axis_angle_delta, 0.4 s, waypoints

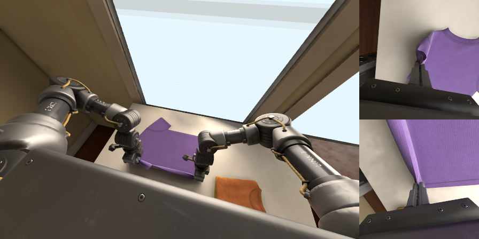R 273 -45 50, -23 -1 -97, 97 0 -23, 3. L 258 292 129, -15 4 -99, 99 9 -15, 3. Base. Head 14 54. Camera 121 18 785, 56 14 -81, 25 -97 0

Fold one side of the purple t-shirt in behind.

right position: 1.4 0.0 0.0; rotation: 0.04 1.00 0.00 5.5; gripper: 0.0
left position: 3.7 0.0 0.0; rotation: 0.05 0.50 -0.87 10.1; gripper: 0.0
base: 0.0 0.0 0.0
